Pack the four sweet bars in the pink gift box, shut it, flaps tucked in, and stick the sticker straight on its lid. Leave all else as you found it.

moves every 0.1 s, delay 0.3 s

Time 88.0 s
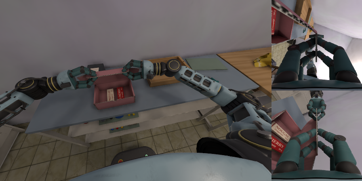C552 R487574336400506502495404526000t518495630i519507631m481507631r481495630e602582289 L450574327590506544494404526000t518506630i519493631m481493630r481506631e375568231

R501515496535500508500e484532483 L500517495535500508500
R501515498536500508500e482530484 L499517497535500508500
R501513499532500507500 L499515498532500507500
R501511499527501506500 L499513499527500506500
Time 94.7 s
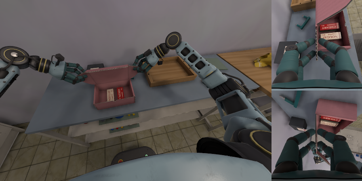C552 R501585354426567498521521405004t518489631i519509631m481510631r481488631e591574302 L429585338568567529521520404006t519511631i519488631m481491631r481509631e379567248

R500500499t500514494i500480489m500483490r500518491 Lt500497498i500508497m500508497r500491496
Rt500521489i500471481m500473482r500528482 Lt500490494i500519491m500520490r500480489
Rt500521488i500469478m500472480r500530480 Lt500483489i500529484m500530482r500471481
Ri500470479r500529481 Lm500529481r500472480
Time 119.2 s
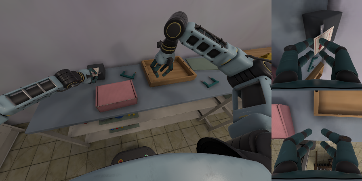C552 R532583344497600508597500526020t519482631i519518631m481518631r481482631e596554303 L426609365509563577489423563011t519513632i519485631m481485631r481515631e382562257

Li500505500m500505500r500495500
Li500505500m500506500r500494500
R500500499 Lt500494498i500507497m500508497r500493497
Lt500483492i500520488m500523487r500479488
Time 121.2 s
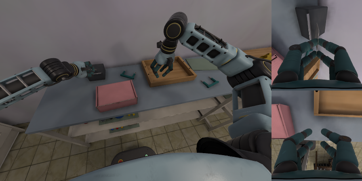C552 R532584344498600508597500526020t519482631i519518631m481518631r481482631e596554303 L430590358509562578489423563000t519508630i519498629m481495630r481505630e380556253

L563498479502499500500
L564498478503499500500
L563498478503499500500e534502537
L563498478503499500500e538502537
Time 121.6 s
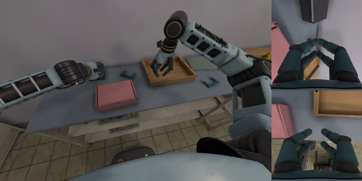C552 R532583344498600508597500526020t519482631i519518631m481518631r481482631e596553303 L450587351507561579489422561000t519508630i519498629m481495630r481505630e384555260

L562498479e542500536
L561499479502500500500
L553498481502500500500
L542499485
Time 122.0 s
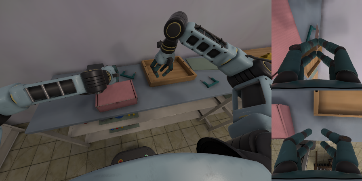C552 R532584344498600508597500526020t519482631i519518631m481518631r481482631e596554303 L472587344506558581488420558000t519508630i519498629m481495630r481505630e394557273

L527499489501500500500i500529478r500466472
L514499494
hold
hold
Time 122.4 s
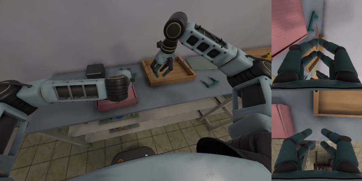C552 R532584344497600508597500526020t519482631i519518631m481518631r481482631e595554303 L489586338505556582488418557000t519508630i519498629m481495630r481505630e409558283

hold
B499501500
B496509504
B490523509
B484534513
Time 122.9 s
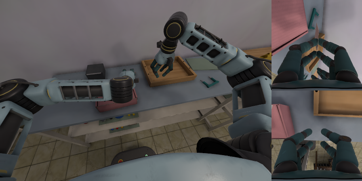C552 R532584344497600508597500526020t519482631i519518631m481518631r481482631e596554303 L492586338505556583488418556000t519508630i519498629m481495630r481505630e413558285

R494496495501500499500 B482538515
B485533513
B492519507
hold
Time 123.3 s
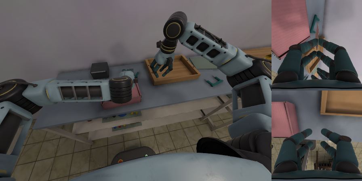C553 R531584343497600508597501525020t519482631i519518631m481518631r481482631e591553301 L490586337505556582488418557000t519508630i519498629m481495630r481505630e408558281

hold
L504501501500499501500
R497498497
L496498496
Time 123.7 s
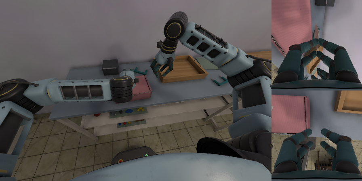C552 R532583344498600509597500525020t519482631i519518631m481518631r481482631e597554304 L492586338506556583488418556000t519508630i519498629m481495630r481505630e414558286

hold
Li500528479r500465471
hold
hold
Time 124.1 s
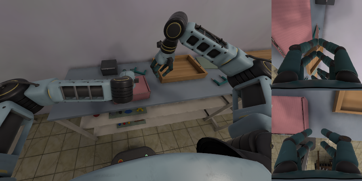C552 R532583344497600509597500525020t519482631i519518631m481518631r481482631e595554303 L491586337505556583488418556000t519508630i519498629m481495630r481505630e413558285

hold
R497499499 L499500499
R490500505 L498505502500499498500
R480502511500501500500 L497510505500498497500
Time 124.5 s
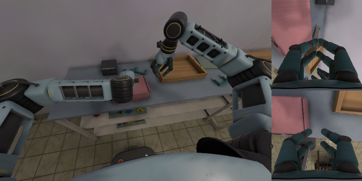C552 R532584344497600508597500525020t519482631i519518631m481518631r481482631e595554303 L491586338505556583488418556000t519508630i519498629m481495630r481505630e413558285

R465504520 L496514507500497496500
R453505527500502500500 L496516507500496495500
R445506532501502500500 L496515506500497495500
R441507533501502500500 L497513506500497496500
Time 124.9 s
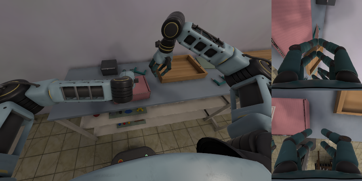C552 R529584346497600508597500525020t519482631i519518631m481518631r481482631e592554305 L491588339505556583486418556000t519508630i519498629m481495630r481505630e412559285

R441509530502502500500 L498508503500498497500
R443511523502502500500 L499504501
R448515512
R455518501e460503502
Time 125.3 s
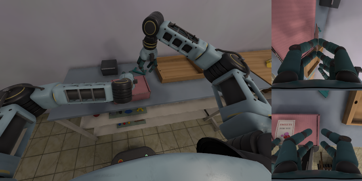C552 R512586356498600507597500523020t519482631i519518631m481518631r481482631e575553313 L490593341504556583480419555000t519508630i519498629m481495630r481505630e412562284

R464518494e473502500
R473515492e482503499 Li500528480r500465470
R484509494
hold
